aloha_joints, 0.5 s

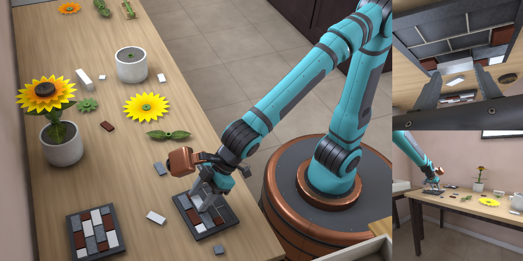R joints -1 -3 119 -12 30 19, 712 -15 50, 56 -10 -83, 17 99 0, 52. Camera 1146 567 1017, -43 -58 -69, -80 59 0
[-0.011, -0.056, 2.080, -0.202, 0.532, 0.323, 0.47]

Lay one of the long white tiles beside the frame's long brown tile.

[-0.007, -0.033, 2.063, -0.172, 0.585, 0.303, 0.45]
